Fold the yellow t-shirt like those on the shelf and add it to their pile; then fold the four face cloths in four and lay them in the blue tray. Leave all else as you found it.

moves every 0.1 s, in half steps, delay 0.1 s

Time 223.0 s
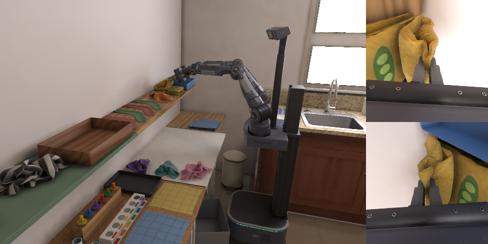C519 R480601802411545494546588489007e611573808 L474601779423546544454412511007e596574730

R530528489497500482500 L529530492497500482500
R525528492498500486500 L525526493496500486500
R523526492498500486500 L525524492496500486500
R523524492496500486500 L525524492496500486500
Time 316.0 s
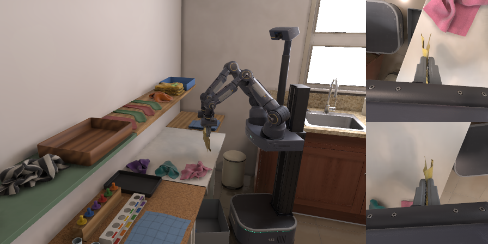C519 R542683739500600500600500506003e592573772 L545683693500600500400500494003e607582714

hold
hold
hold
hold
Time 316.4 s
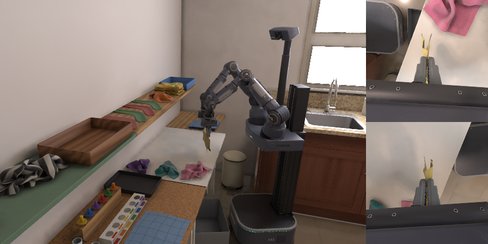C519 R542683739500600500600500506003e592573772 L545683693500600500400500494003e607582714

hold
R474514522499500503500 L476514521501500502500
R449528544500500504500 L450528545500500504500
R434538559501500506500 L434538559499500507500
R436538558501500506500 L434536559
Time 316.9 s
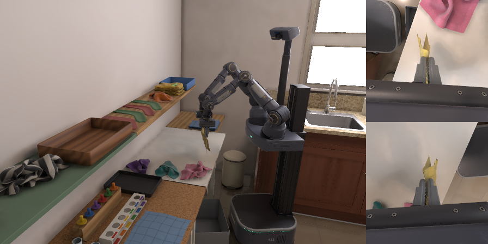C519 R535687744498600500600502506003e587578775 L538687699498600499400498494003e603588717

R436536558499500507500 L436536558501500506500e467564519
R435536556499500507500 L435536556501500508500e468566516
R435536556499498507500 L437536557501500508500e468568512
R443536550501498506500 L444536552501498508500e470564506
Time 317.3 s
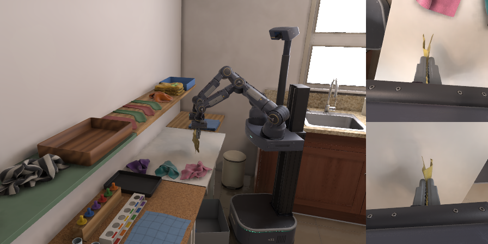C519 R520696758494600499600507507003e580587780 L523696712493600499400493494003e597601720

R476538534499500509500 L476538534499500509500e488542512
R510540513499500513500 L508540514500500511500e510514519
R533540501500500515500 L531540502499500513500
R534540498499500513500 L536540498500500515500
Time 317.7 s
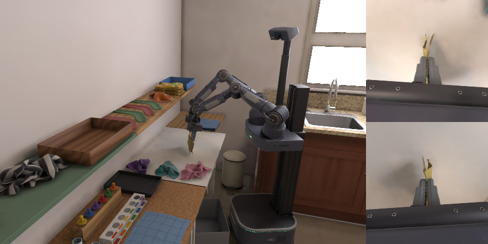C519 R519704762486599499599514507003e579589781 L522704717486599499401486493003e597606724

R539540501499500513500 L539540501500500515500
R546542502499500513500 L546540502500500515500
R551538502500500515500 L551540502499500513500
R551540502500500515500 L550540500499500513500
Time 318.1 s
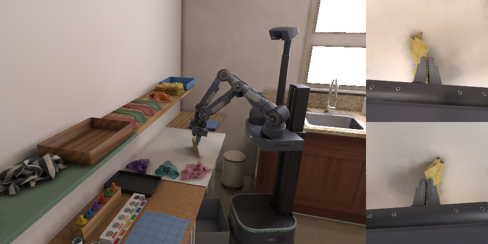C519 R526712763478598498597522507003e579588777 L529712717477597499403477493003e602603727

R548538501500500515500 L548540501497500514500e516496513
R548540499500500515500 L546538502498500516500e509496507
R544538501500500515500 L545538503500500515500e494492492
R544538501499500513500 L544538501500500515500
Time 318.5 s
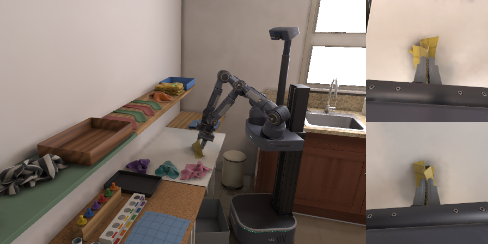C519 R537721763466594498594534507003e578591762 L540721718466594498406466494003e604602728

R544536501499500513500 L545538498499500513500
R544532501498500516500 L545534498499500513500
R542530502498500516500 L543530499499500513500
R543530503500500515500 L540528502500500515500
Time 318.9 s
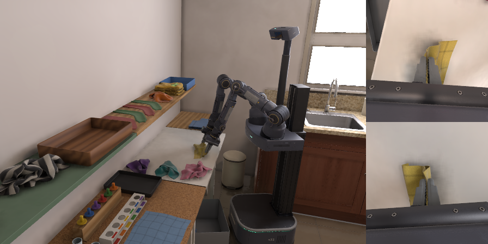C519 R544728764458591497591542506003e576600747 L548728718459591497409459494003e592600713

R536522504 L535522507
R529514503 L528514505
R515506500 L516506502
hold
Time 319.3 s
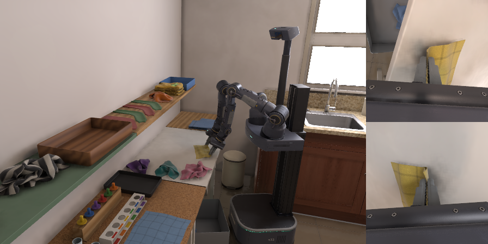C519 R551732765454589497588547506003e575606741 L554732719454589497412454494003e589603710

R502500499
hold
R502498499500500500505 L502498499501500502505
hold
